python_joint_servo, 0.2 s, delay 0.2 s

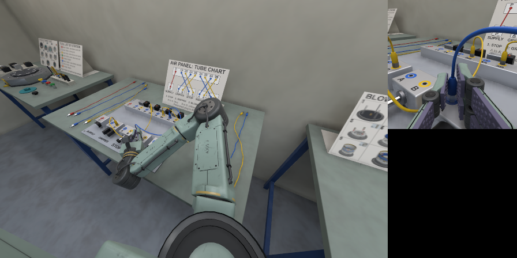R joints -6 100 -117 132 2 -105 -63, 578 427 899, 87 48 -7, 48 -87 3, 11. Torso joints 620. Base. Camera 234 24 1354, 69 22 -69, 30 -95 0
arm.servo_j([-0.110, 1.743, -2.042, 2.295, 0.033, -1.833, -1.095])
arm.gripper.move(0.011)
torso.move(0.620)
base.move(0.000, 0.000, 0.000)

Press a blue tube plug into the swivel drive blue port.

arm.servo_j([-0.109, 1.743, -2.042, 2.296, 0.033, -1.834, -1.095])
arm.gripper.move(0.025)
